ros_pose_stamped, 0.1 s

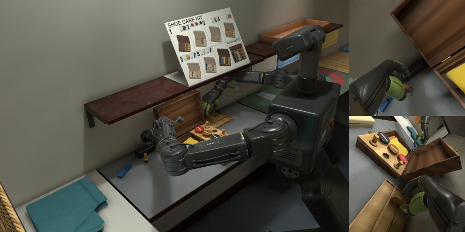R 583 -272 65, 18 2 -98, 21 98 5, 28, tips 15 25 125, 23 69 125, 6 69 125, -10 41 66, -21 39 59. L 625 169 76, 14 -3 -99, -96 22 -15, 30, tips 15 -24 124, 24 -69 125, 6 -69 125, -10 -40 66, -21 -39 60. Base. Camera -245 1056 913, 56 -68 -48, -79 -60 -6
right_pose: {position: {x: 0.5825, y: -0.2722, z: 0.0652}, orientation: {x: 0.109, y: 0.990, z: 0.018, w: 0.088}}
right_gripper: {position: 0.0284}
right_thumb: {thumb_x: 0.0149, thumb_y: 0.0252, thumb_z: 0.1246}
right_index: {index_x: 0.0235, index_y: 0.0686, index_z: 0.1251}
right_middle: {middle_x: 0.0060, middle_y: 0.0688, middle_z: 0.1252}
right_ring: {ring_x: -0.0099, ring_y: 0.0405, ring_z: 0.0660}
right_little: {little_x: -0.0215, little_y: 0.0390, little_z: 0.0595}
left_pose: {position: {x: 0.6247, y: 0.1686, z: 0.0761}, orientation: {x: -0.622, y: 0.780, z: -0.058, w: 0.046}}
left_gripper: {position: 0.0298}
left_thumb: {thumb_x: 0.0149, thumb_y: -0.0243, thumb_z: 0.1243}
left_index: {index_x: 0.0241, index_y: -0.0690, index_z: 0.1251}
left_middle: {middle_x: 0.0060, middle_y: -0.0692, middle_z: 0.1249}
left_ring: {ring_x: -0.0101, ring_y: -0.0403, ring_z: 0.0662}
left_little: {little_x: -0.0215, little_y: -0.0387, little_z: 0.0596}
base: {forward: 0.0000, left: 0.0000, turn_left: 0.000}

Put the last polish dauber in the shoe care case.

right_pose: {position: {x: 0.5824, y: -0.2721, z: 0.0653}, orientation: {x: 0.109, y: 0.990, z: 0.018, w: 0.089}}
right_thumb: {thumb_x: 0.0150, thumb_y: 0.0249, thumb_z: 0.1245}
right_index: {index_x: 0.0235, index_y: 0.0686, index_z: 0.1250}
right_middle: {middle_x: 0.0059, middle_y: 0.0690, middle_z: 0.1253}
right_ring: {ring_x: -0.0099, ring_y: 0.0408, ring_z: 0.0662}
right_little: {little_x: -0.0213, little_y: 0.0389, little_z: 0.0595}
left_pose: {position: {x: 0.6396, y: 0.1894, z: 0.0692}, orientation: {x: -0.622, y: 0.781, z: -0.048, w: 0.039}}
left_gripper: {position: 0.0300}
left_thumb: {thumb_x: 0.0151, thumb_y: -0.0247, thumb_z: 0.1243}
left_index: {index_x: 0.0241, index_y: -0.0690, index_z: 0.1250}
left_middle: {middle_x: 0.0059, middle_y: -0.0688, middle_z: 0.1247}
left_ring: {ring_x: -0.0102, ring_y: -0.0400, ring_z: 0.0657}
left_little: {little_x: -0.0213, little_y: -0.0389, little_z: 0.0598}
